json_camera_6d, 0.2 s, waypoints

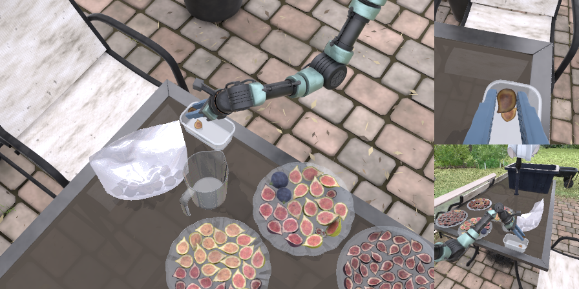R -68 -96 1576, -52 9 85, 51 -77 39, 25. Camera 1442, -5 -47 -88
{"arm": {"position": [-0.068, -0.096, 1.576], "rotation": [-0.687, -0.636, -0.352, 0.511, -0.767, 0.387], "gripper": 0.025}}

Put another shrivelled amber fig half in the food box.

{"arm": {"position": [-0.028, -0.076, 1.564], "rotation": [-0.650, -0.674, -0.351, 0.566, -0.737, 0.369], "gripper": 0.023}}
